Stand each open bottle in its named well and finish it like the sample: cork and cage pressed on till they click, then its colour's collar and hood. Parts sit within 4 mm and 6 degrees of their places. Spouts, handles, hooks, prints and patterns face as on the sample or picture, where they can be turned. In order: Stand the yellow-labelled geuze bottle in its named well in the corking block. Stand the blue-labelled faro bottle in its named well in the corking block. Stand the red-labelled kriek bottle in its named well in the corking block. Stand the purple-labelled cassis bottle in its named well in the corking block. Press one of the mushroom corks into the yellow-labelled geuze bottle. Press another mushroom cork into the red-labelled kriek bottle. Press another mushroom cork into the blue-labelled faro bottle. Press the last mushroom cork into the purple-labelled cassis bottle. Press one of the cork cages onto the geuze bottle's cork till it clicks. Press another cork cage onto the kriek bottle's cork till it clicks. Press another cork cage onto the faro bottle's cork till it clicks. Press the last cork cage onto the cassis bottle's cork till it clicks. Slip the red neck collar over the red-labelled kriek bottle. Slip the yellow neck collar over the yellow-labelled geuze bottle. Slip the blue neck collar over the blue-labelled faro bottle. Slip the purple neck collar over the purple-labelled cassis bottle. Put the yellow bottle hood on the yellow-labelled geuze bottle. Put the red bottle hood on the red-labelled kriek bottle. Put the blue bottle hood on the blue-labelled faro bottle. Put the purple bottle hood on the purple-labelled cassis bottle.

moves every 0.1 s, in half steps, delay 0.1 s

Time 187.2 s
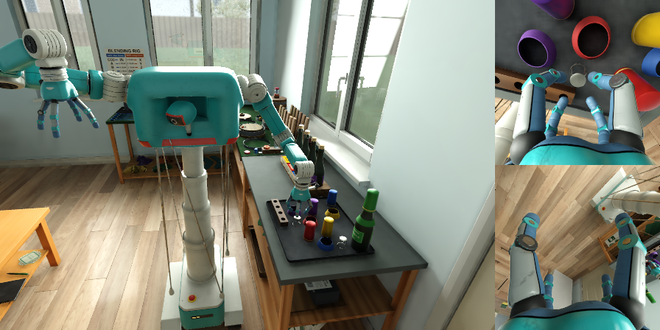C526 R373558440499600501599500514126t500427623i572500623m500572623r428500623e313526473 L562676502500600501595500470047t500530623i530500623m500470623r470500623e547613572

hold
hold
hold
L498512499t500497500i498500500m500502500r502500500
L497524498t500495500i495500500m500505500r504500500
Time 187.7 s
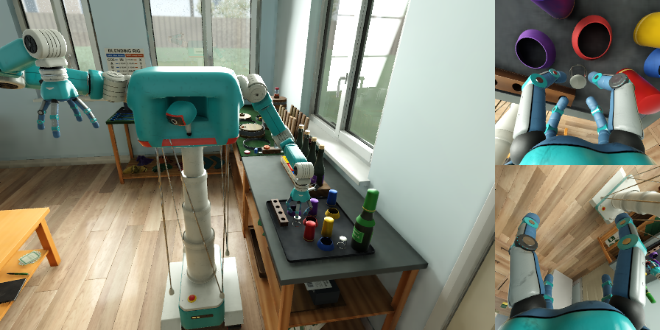C526 R373558440499600501599501514126t500427623i572500623m500572623r428500623e313526473 L562677502500600500595500470047t500530623i530500623m500470623r470500623e547613572

L498528499500502500500r504500500
L500524500i498500500m500502500r502500500
L500514500t500496499i495500499m500504499r504500499
Lt500498499i497500499m500502499r502500499
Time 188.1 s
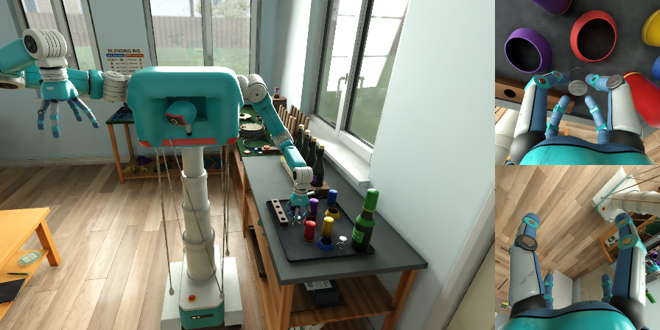C526 R373558440499600501599501514126t500427623i572500623m500572623r428500623e313526473 L561683502500600501595501469038t500525623i526500623m500474623r474500623e546614571

Lt500501500i499500500m500501500r501500500
Lt500497501i497500501m500503501r502500501
Li497500501r503500501
Lt500495500i495500500m500504500r504500500
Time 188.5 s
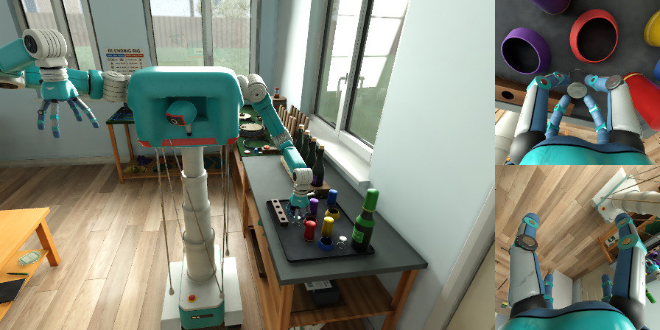C526 R373558440499600501599501514126t500427623i572500623m500572623r428500623e313526473 L561683502500600501595500469032t500522624i522500623m500477623r477500623e546614571

Lt500499500i495500500m500501500r505500500
Lt500498499i498500499m500502499r501500499
Lt500496498i495500498m500506498r504500498
hold
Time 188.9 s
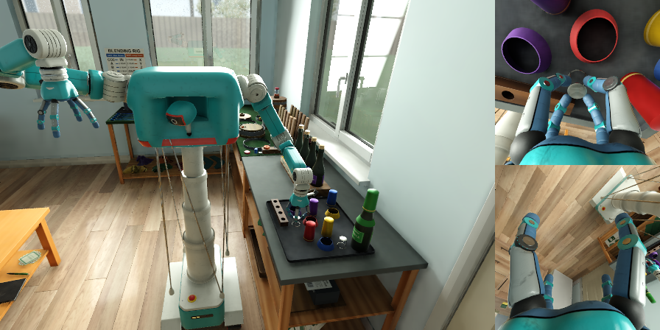C526 R373558440499600501599501514126t500427623i572500623m500572623r428500623e313526473 L561683502500600501595500469030t500520623i521500623m500477623r478500623e546614571

hold
Lt500498499i497500499m500504499r503500499
Lt500499500i499500500m500501500r501500500
L500498500t500501500i501500500m500499500r499500500
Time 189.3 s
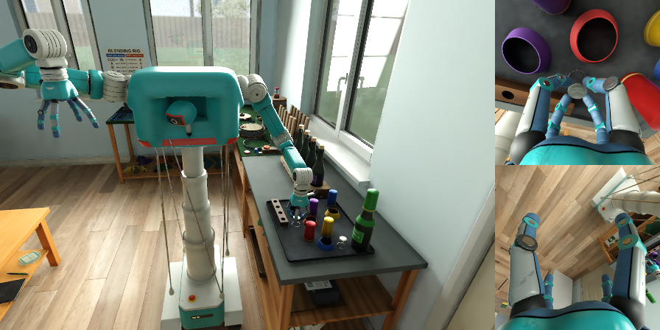C526 R373558440499600501599500514126t500427623i572500623m500572623r428500623e313526473 L561683502500600501595500469029t500520623i520500623m500478623r478500623e546614571

Lt500503500i503500500m500498500r498500500
Lm500498500r498500500
hold
Lt500501500m500500499
Lt500501500i501500500r501500500
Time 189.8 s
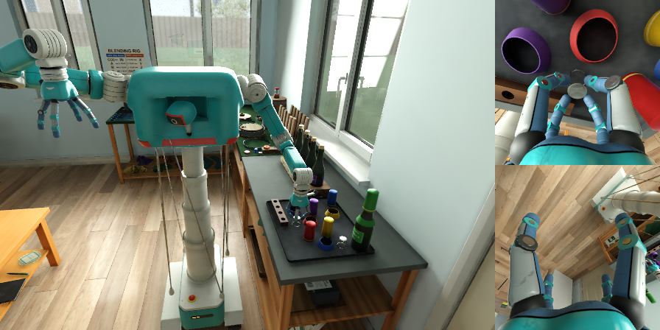C526 R373558440499600501599501514126t500427623i572500623m500572623r428500623e313526473 L561683502500600501595500469034t500523623i524500623m500476623r477500623e546614571

Lr501500500
L499500502
L499504502t500496500i495500500m500503501r504500500
Lt500495500m500504501r504500500
L500500500t500495500i494500500r505500500
Lt500498499i496500498m500503498r503500499
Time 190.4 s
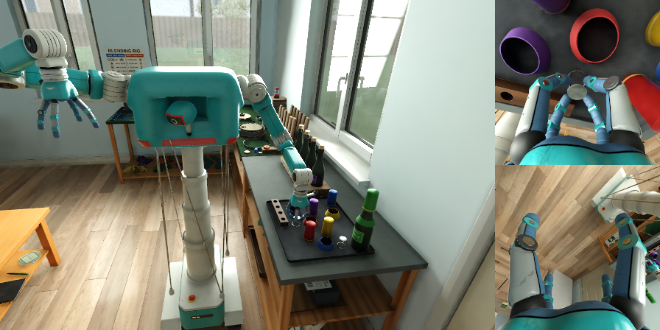C526 R373558440499600501599500514126t500427623i572500623m500572623r428500623e313526473 L561683502500600500595500469030t500521624i522500624m500477624r479500624e546614571

Li495500497m500505497r504500498
Lt500497499i493500498m500506498r506500498
Lt500497499
hold
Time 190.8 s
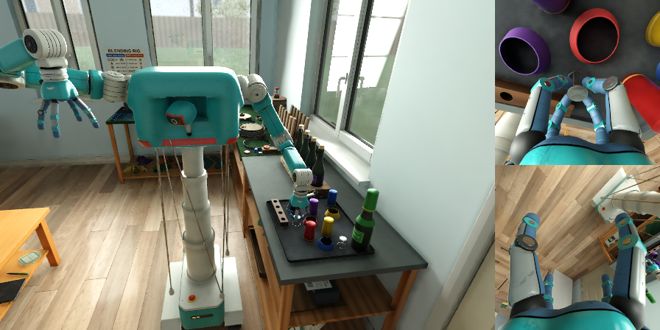C526 R373558440499600501599501514126t500427623i572500623m500572623r428500623e313526473 L561684502500600501595500469022t500518622i516500622m500483622r483500622e546614571

Lt500499501i501500501m500500501r499500501
L502494501t500499500i498500499m500501500r501500500
L502474501t500500501i502500501m500500501r499500501
L501452503t500498499i497500499m500503499r503500499
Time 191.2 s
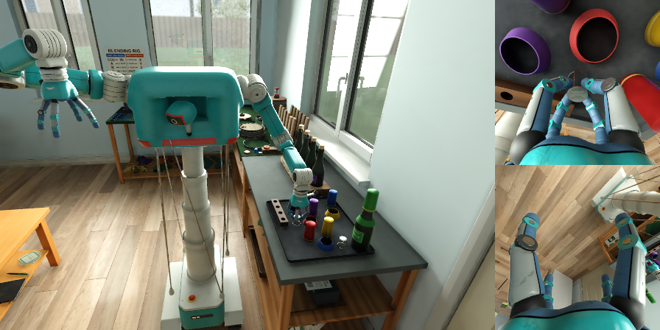C526 R373558440499600501599501514126t500427623i572500623m500572623r428500623e313526473 L562682502500600501595500469020t500516623i515500622m500483622r484500622e546614571

L503428511i498500499
L508414526
L514416552
L520422574e503460571
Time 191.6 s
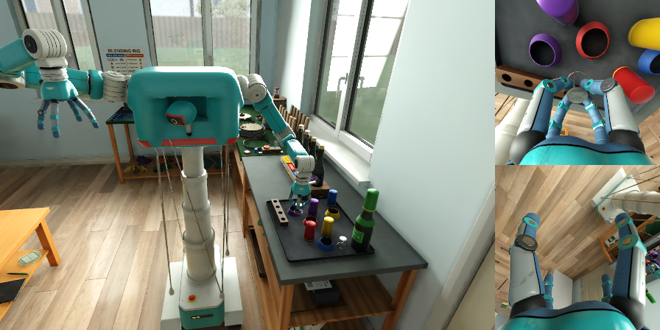C526 R373558440499600501599501514126t500427623i572500623m500572623r428500623e313526473 L563665508500600500595500469017t500515622i513500621m500485622r486500621e550608579

L528430585
L530436589
L532438590
L535440589500498500500
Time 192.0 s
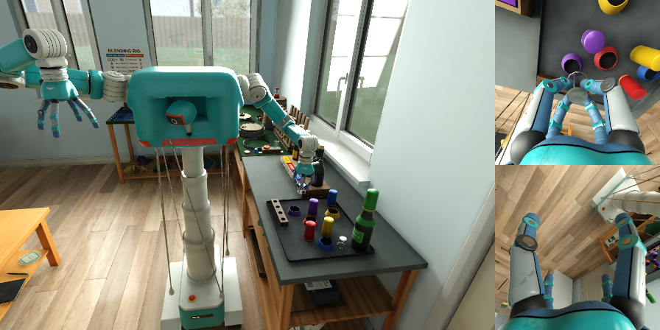C526 R373558440499600501599501514126t500427623i572500623m500572623r428500623e313526473 L569651527500600500595500469016t500515622i513500621m500485622r486500621e549596597

L534442591
L532442590
L531442591
L529442590e452460551
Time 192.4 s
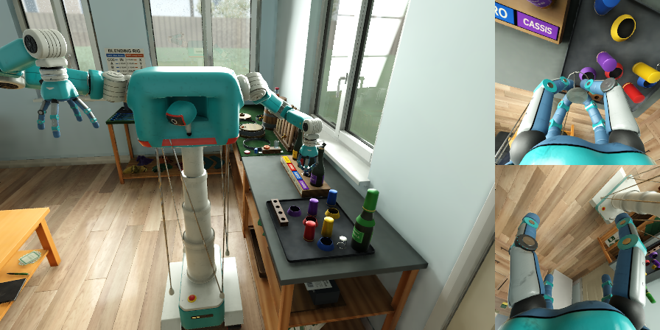C526 R373558440499600501599501514126t500427623i572500623m500572623r428500623e313526473 L577638547500600500595500469016t500515622i513500621m500485622r486500621e544582611

L524440592e440482540
L521440593499500502500e439494530
L518442593e447486528
L517442595e453488522
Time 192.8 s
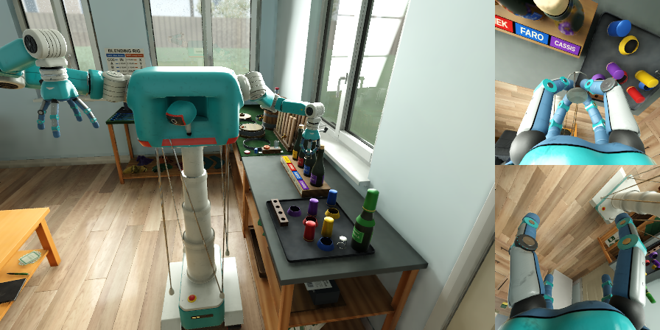C526 R373558440499600501599501514126t500427623i572500623m500572623r428500623e313526473 L582625567499600499595500469016t500515622i513500621m500485622r486500621e531578619

L522446595e463482520
L528450596e475468520
L537458597e489476512
L543466594e498492503
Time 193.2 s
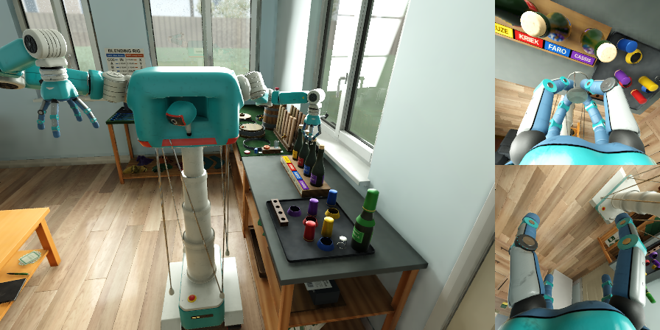C526 R373558440499600501599500514126t500427623i572500623m500572623r428500623e313526473 L588615588500600500595500469016t500515622i513500621m500485622r486500621e525573623

L543474587e508490502
L540480576
L529492551
L515502527
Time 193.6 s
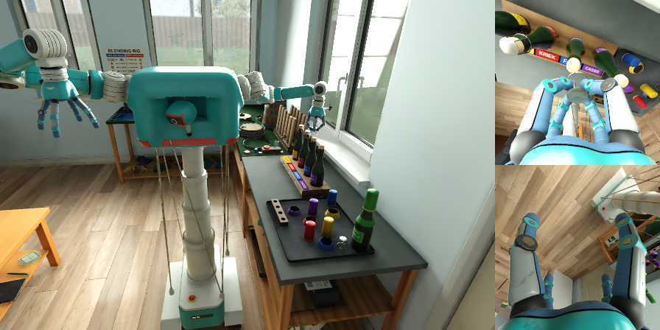C526 R373558440499600501599500514126t500427623i572500623m500572623r428500623e313526473 L596611604500600499595500469016t500515622i513500621m500485622r486500621e527570623

L506504510
hold
hold
L501514498
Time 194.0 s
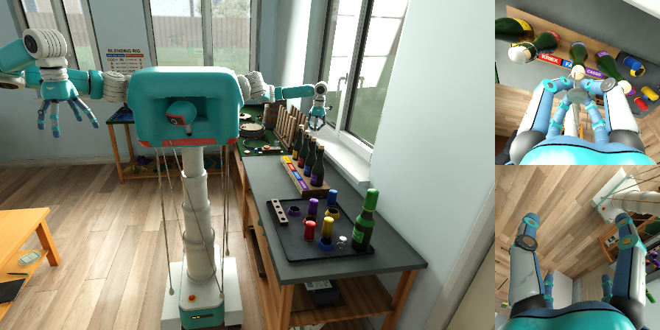C526 R373558440499600501599500514126t500427623i572500623m500572623r428500623e313526473 L597612605500600500595500469016t500515622i513500621m500485622r486500621e527570623

L503530499
L503536499
L502536501
L499534502t500503501i503500501m500497501r497500501
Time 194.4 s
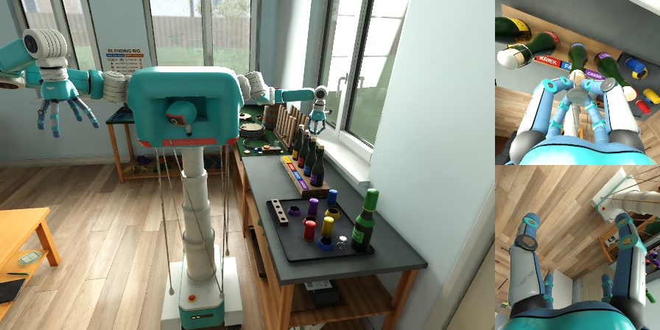C526 R373558440499600501599501514126t500427623i572500623m500572623r428500623e313526473 L597619605500600500595500469016t500515622i513500621m500485622r486500621e527574622

L497530501t500509501i510500501m500491501r490500501
L500520500t500512502i514500502m500487502r486500502
Lt500504501i507500501m500495501r494500501
L500492500t500503501i505500501m500496501r496500501
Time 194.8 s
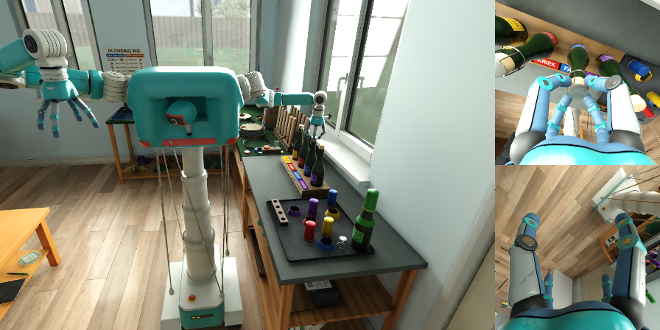C526 R373558440499600501599501514126t500427623i572500623m500572623r428500623e313526473 L597624605500600500595500469035t500525623i524500623m500476623r476500623e527576622

L498482499t500495500i496500500m500504500r504500500
L498480499t500494500i489500500m500511500r511500500
L500484500t500493499m500508500
Lt500494500i495500500m500506500r506500500
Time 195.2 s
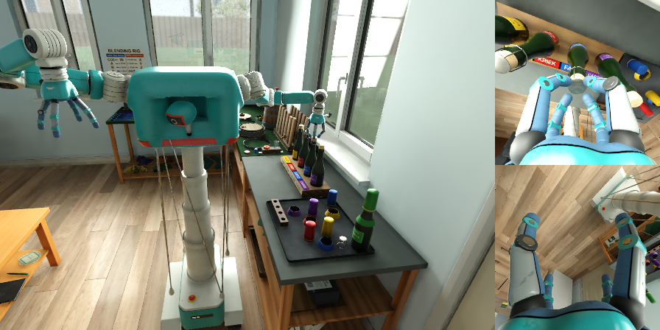C526 R373558440499600501599501514126t500427623i572500623m500572623r428500623e313526473 L597621605500600500595500469023t500519623i517500623m500483624r483500624e527574622

Lt500498499i498500499m500503499r502500499
Lt500496499i496500498m500506498r504500498
Lt500497500i498500500m500502500r502500500
Lt500497499i495500498m500505498r505500498
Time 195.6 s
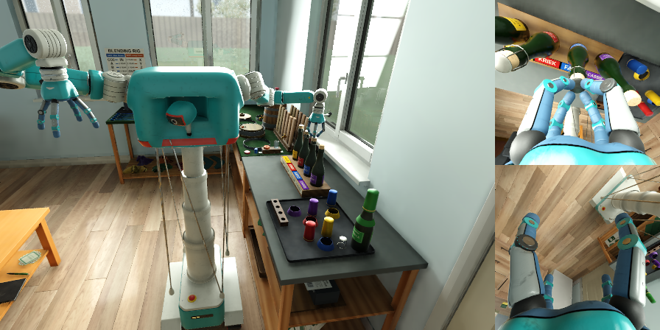C526 R373558440499600501599501514126t500427623i572500623m500572623r428500623e313526473 L597621605500600500595500469013t500514623i513500622m500487623r487500622e527574622

L500504500t500492496i489500494m500511494r511500494e498510496
L500510500t500500501i501500501m500499501r499500501
L500514500m500496502
L499520502
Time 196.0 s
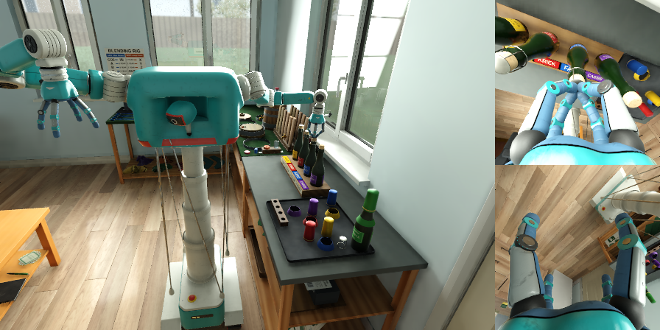C526 R373558440499600501599500514126t500427623i572500623m500572623r428500623e313526473 L597622605501600500595500469005t500509621i509500621m500491621r491500621e527575622

L499530502t500506503m500495502r495500502
L496536502i505500503m500494503r494500503
L496538502t500507504i506500503
Lt500508505m500493504r493500504
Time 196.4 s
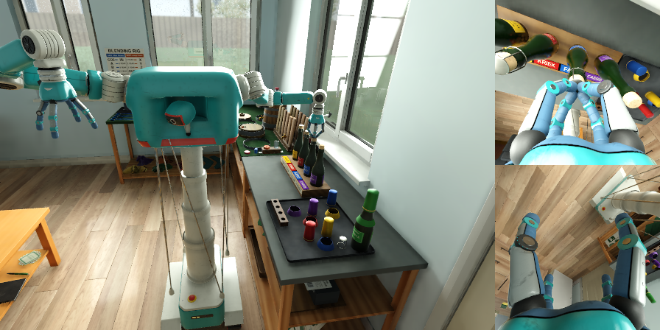C526 R372559440500600501599500514126t500427623i572500623m500572623r428500623e313526473 L597622605502600500595498469005t500509621i510500621m500491621r491500621e526576622

Lt500509505i507500504m500492504r492500504
Lt500510505i508500504m500491504r491500504
L498534503t500515505i514500504m500486505r485500505
L498518503t500526504i525500504m500474504r474500504
L499502502t500534503i532500503m500467503r467500503
L499496502t500521500i533500502m500465502r466500502
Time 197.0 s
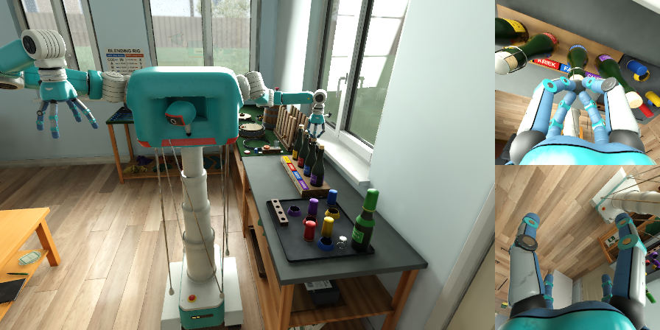C526 R373558440499600501599501514126t500427623i572500623m500572623r428500623e313526473 L597622605500600500595500469043t500531625i525500624m500476624r473500624e527575622

L500486500t500501498i513500500m500486500r492500499
L498468499500496500500t500492499i496500499m500504499r505500499
L499452497499492497500t500492500i490500500m500510500r510500500
L502448485499486497500m500509500r507500500e506490501
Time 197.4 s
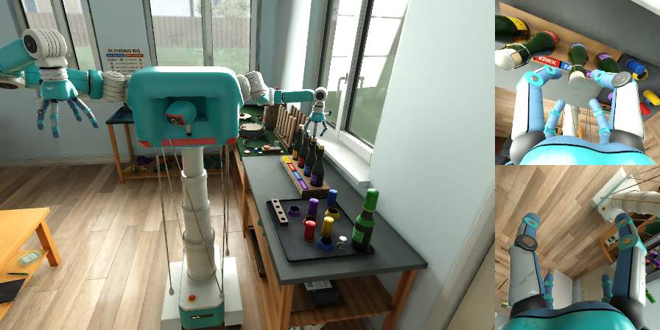C526 R373558440499600501599500514126t500427623i572500623m500572623r428500623e313526473 L597616605501600500596499472053t500532623i534500624m500465624r466500623e527572623

L501450466498482499500t500498500i495500500
L501466434498482499500
L503486405499482497500
L503504394499482497500
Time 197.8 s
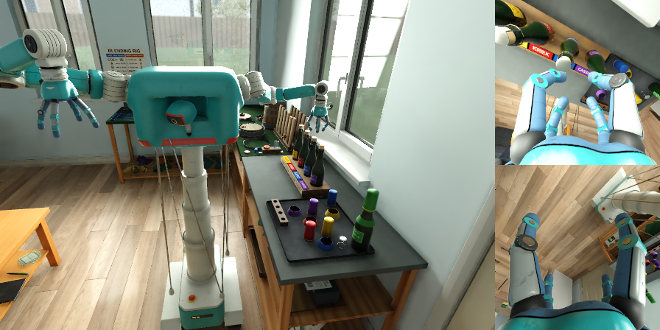C526 R373558440499600501599501514126t500427623i572500623m500572623r428500623e313526473 L597609592502600499599498485047t500530623i530500624m500470624r470500623e532573621

L503516394498482499500e544538467
L501528397498480499500
L502538400499480497500
L503544403499482497500
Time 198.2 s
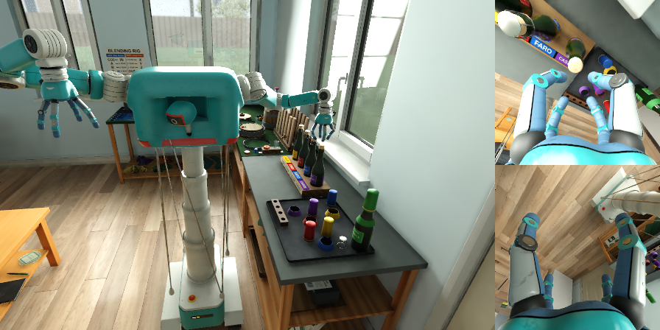C526 R373558440499600501599500514126t500427623i572500623m500572623r428500623e313526473 L598615568504600499600496500047t500530623i530500624m500470624r470500623e541582613

L502550404498482499500e540522463
L497550404498480499500e538520462
L495548403498480496500e540518458
L492546401498482496500e544516456
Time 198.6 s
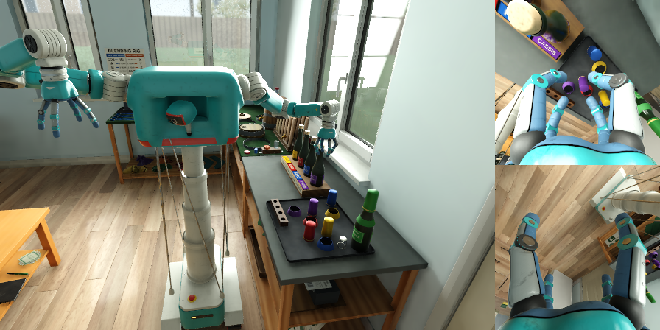C526 R373558440499600500599501514126t500427623i572500623m500572623r428500623e313526473 L597626547505600498599495514046t500530623i529500624m500470624r470500623e550587604

L489542402499482497500e541522448
L488538401498480499500e546516443
L486534400497480498500e543518437
L483534401498482496500
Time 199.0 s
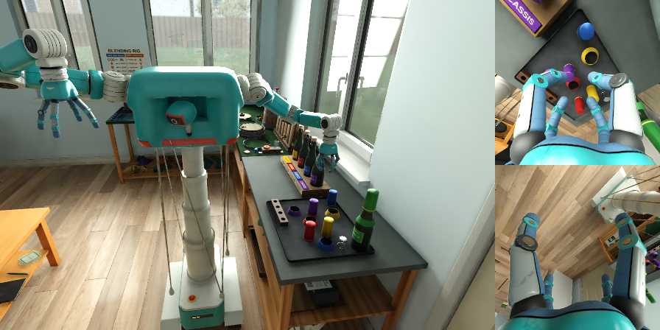C526 R373558440499600501599500514126t500427623i572500623m500572623r428500623e313526473 L595635525507600498596494528046t500530623i529500624m500470624r470500623e560590591

L482530398499482497500
L482532398498482499500
L484534399497482498500e525520415
L488538401498480496500e522516413
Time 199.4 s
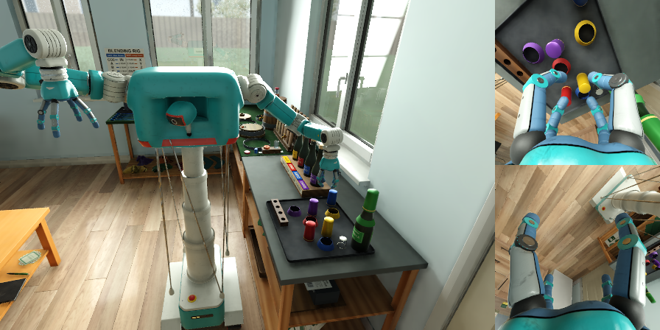C526 R373558440499600500599500514126t500427623i572500623m500572623r428500623e313526473 L591643502509600498591493542046t500530623i529500624m500470624r470500623e566597573

L495542403499480497500e507526407
L502552407498482499500
L513558413497482498500
L526566425498482496500
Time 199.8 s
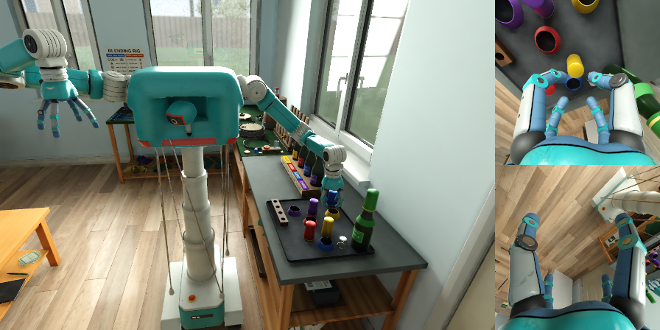C526 R373558440499600501599501514126t500427623i572500623m500572623r428500623e313526473 L592654481510599499583492555046t500530623i529500624m500470624r470500623e566603552

L537574438499482497500
L540574449499482497500
L540570458498482496500e495496428
L529556473498486496500e497492445
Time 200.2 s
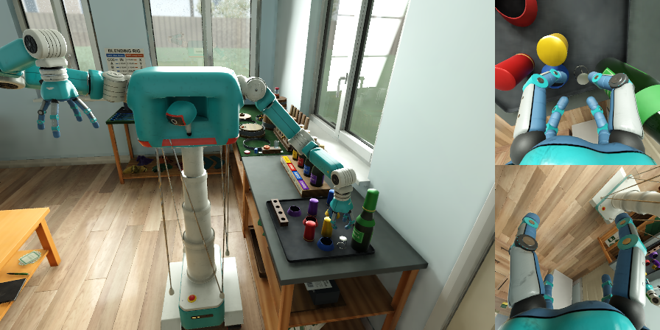C526 R373558440499600501599501514126t500427623i572500623m500572623r428500623e313526473 L600671469512599500575491566046t500530623i529500624m500470624r470500623e564605534

L520536486499490497500
L507518495
hold
hold
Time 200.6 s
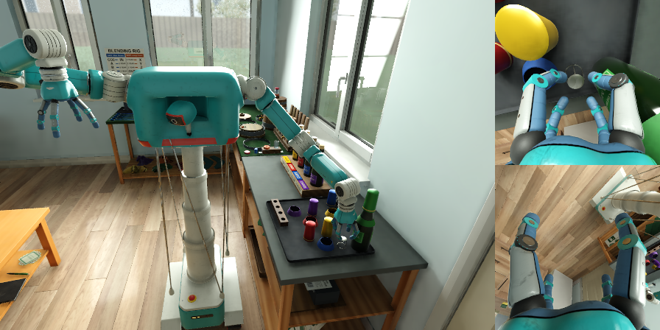C526 R373558440499600501599501514126t500427623i572500623m500572623r428500623e313526473 L603676467513599500572491569046t500530623i529500624m500470624r470500623e563604529

hold
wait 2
L502512501t500498499i497500499m500503499r502500499
L502526501t500496499i494500499m500506499r505500499
L500530500t500496500i496500500m500504500r504500500
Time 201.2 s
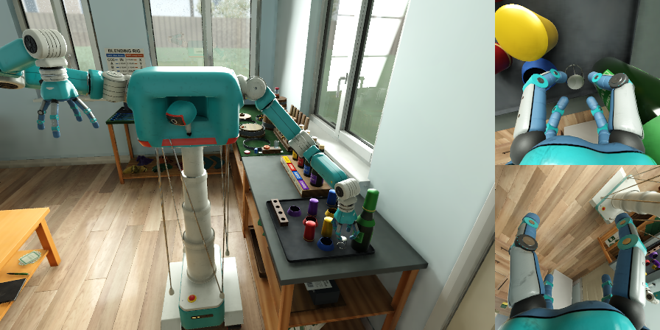C526 R373558440499600501599501514126t500427623i572500623m500572623r428500623e313526473 L603678467513599500572491569044t500529623i528500623m500471623r471500623e562604527

L502524501t500500501i499500500m500501500r501500500
L502512501t500498500i496500499m500504499r504500499
L499502502t500498500i499500500m500501500r502500500
Lt500497499i496500499m500504499r504500499
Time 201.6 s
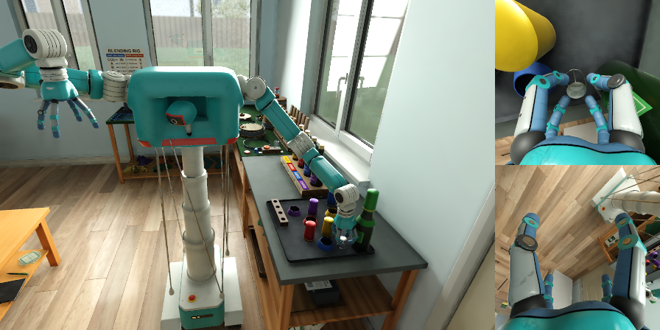C526 R373558440499600501599501514126t500427623i572500623m500572623r428500623e313526473 L604683467513599500572491569037t500526623i524500623m500475623r475500622e561604525

Lt500497500i498500501m500502501r501500501
Lt500495500i496500500m500504500r503500500
Li496500501m500504501r503500501
Lt500495500i495500500m500505500r504500500
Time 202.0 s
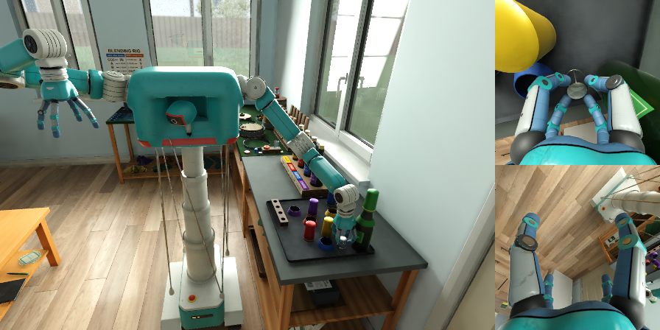C526 R373558440499600501599501514126t500427623i572500623m500572623r428500623e313526473 L603683467513599500572491569030t500521623i521500623m500478623r477500623e561604525

Lr504500500
Li497500499m500503499r503500499
Lt500498499i496500498m500504498r504500498
Lt500497499i495500498m500505498r504500498
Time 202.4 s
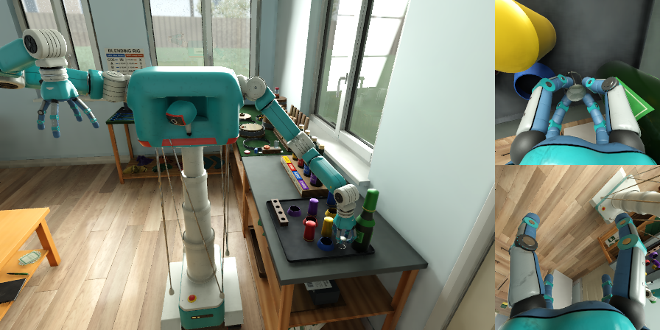C526 R373558440499600501599501514126t500427623i572500623m500572623r428500623e313526473 L603683467513599500572491569022t500518623i517500623m500482623r480500623e561604525

Lr504500499
hold
hold
L500476500
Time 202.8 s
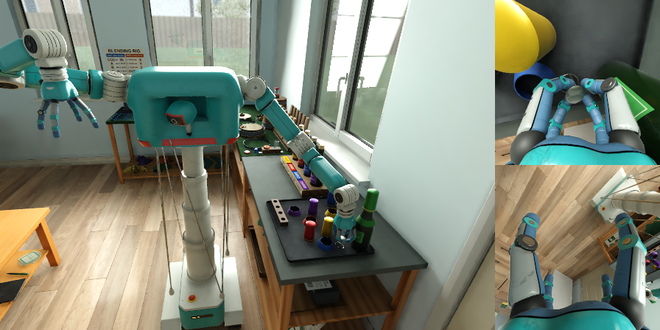C526 R373558440499600501599501514126t500427623i572500623m500572623r428500623e313526473 L603683467513599500572491569016t500516622i515500622m500486621r483500622e561604525

L499452502
L494434510499502502500t500502501i503500501m500496502r499500501
L486424520500506500500i504500502
L484432523500508500500
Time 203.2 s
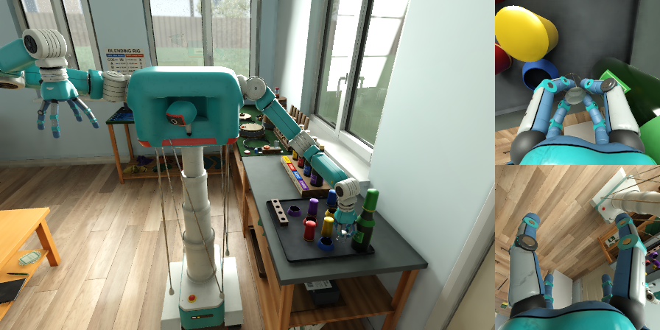C526 R373558440499600501599501514126t500427623i572500623m500572623r428500623e313526473 L602672468513599499573491568018t500516623i514500622m500485622r484500622e565603534

L491462516i502500501
L497490505
hold
hold
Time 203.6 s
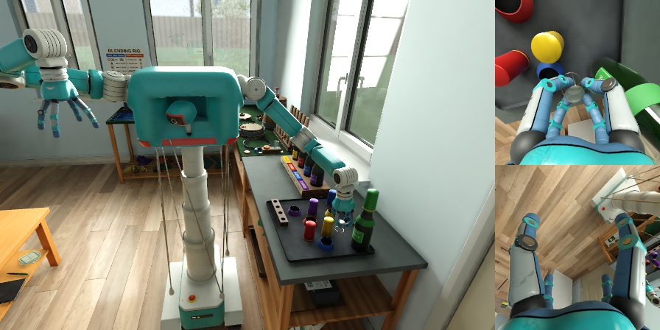C526 R373558440499600501599501514126t500427623i572500623m500572623r428500623e313526473 L601666471513599499575491566021t500517623i517500623m500483623r483500623e566602538

hold
L498488520500504500500t500499500i498500500m500502500r501500500
L498476540500508500500t500497499i495500498m500504498r504500499
L497464563501510503500t500498500i498500500m500502500r502500500
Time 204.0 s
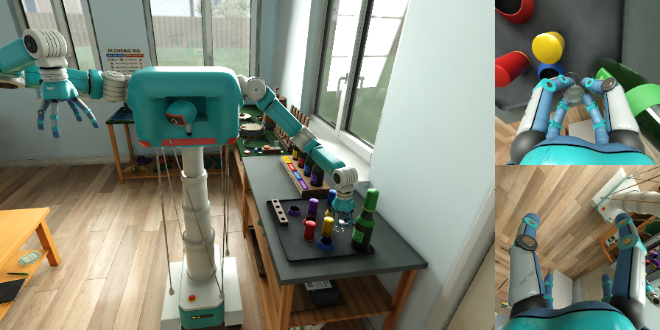C526 R373558440499600501599501514126t500427623i572500623m500572623r428500623e313526473 L600664473513599499576491564020t500517623i516500623m500484623r483500623e567602543

L496456580500512504500t500497499i496500499m500504499r503500499
L496450592501516503500t500501500i501500500m500499500r499500500
L497446595502516504500t500498499i497500499m500503499r503500499
L499444594502514504500i497500499
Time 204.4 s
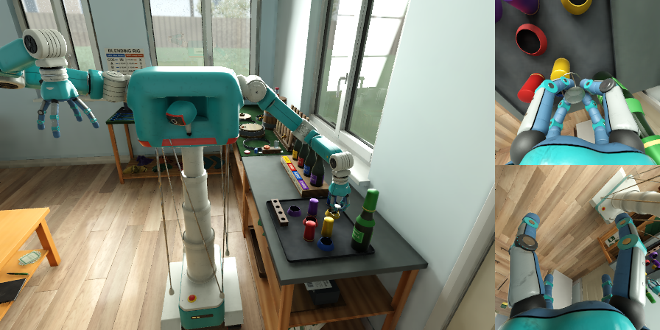C526 R373558440499600501599501514126t500427623i572500623m500572623r428500623e313526473 L599655491511599498583492556016t500515623i514500622m500486622r485500622e570595563

L500446592501514503500t500500501i502500501m500499501r499500501e497460590
L501446595500516504500i503500501e491458589
L502454577502512504500r498500501e491464568
L502476538502506501500
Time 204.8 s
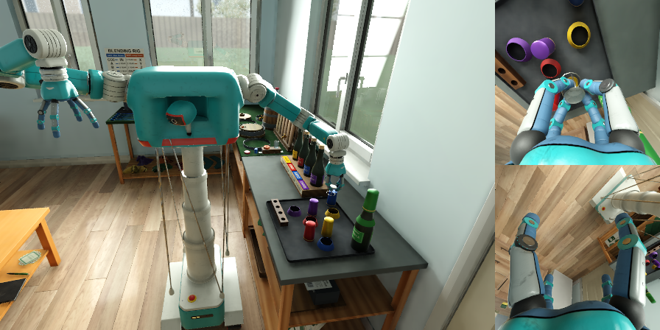C526 R373558440499600501599501514126t500427623i572500623m500572623r428500623e313526473 L599643511508600498588493546016t500515623i514500623m500486623r485500623e569586582

hold
hold
hold
hold
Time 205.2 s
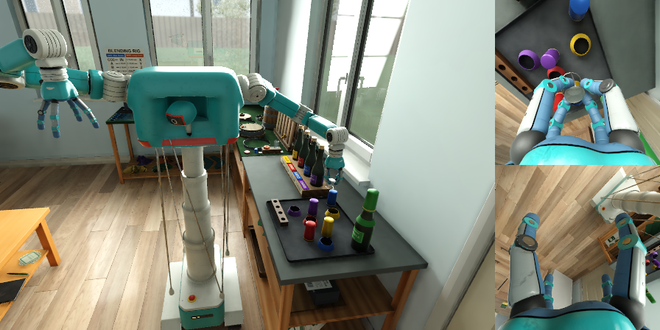C526 R373558440499600501599501514126t500427623i572500623m500572623r428500623e313526473 L599642514508600498589493545016t500515623i515500623m500485623r485500623e569586583

L503488518500504500500
L506478538499506502500
L507466560501510503500
L506458579502514504500
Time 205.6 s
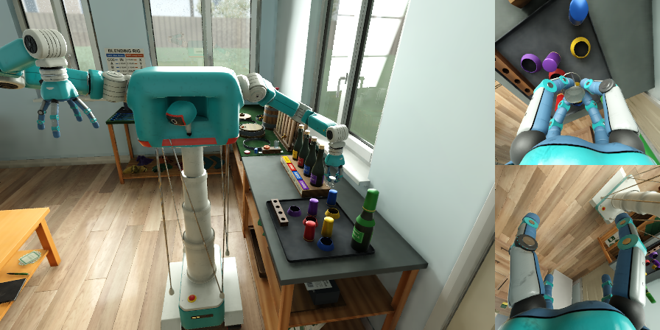C526 R373558440499600501599501514126t500427623i572500623m500572623r428500623e313526473 L600639519507600498591494542016t500515623i515500623m500485623r485500623e567582589

L502452589501516503500
L499452594501514503500
L497450595502514504500e456466565
L495448594502514504500e447488557
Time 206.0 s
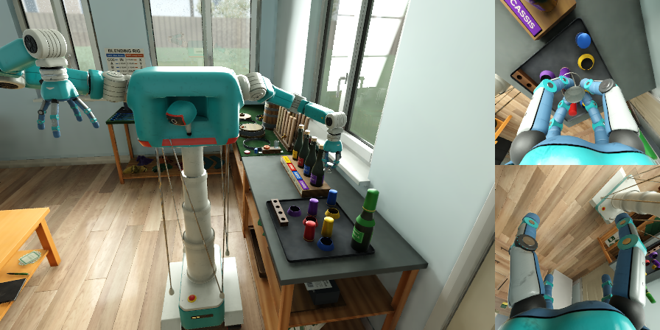C526 R373558440499600501599501514126t500427623i572500623m500572623r428500623e313526473 L601629539505600498595495531016t500515623i515500623m500485623r485500623e559573604

L494446591501514503500e444494549
L495444589501514503500e447500541
L497444590502516504500e454490536
L500450590502516504500e457480535
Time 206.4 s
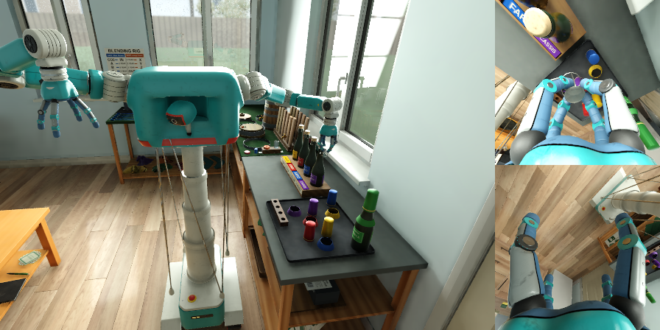C526 R373558440499600501599501514126t500427623i572500623m500572623r428500623e313526473 L599618559503600499598497520016t500515623i515500623m500485623r485500623e548572614

L503462584502514504500e463492525
L504480574501514505500e470502515
L506496550501512503500e482502508
L506506526502508501500
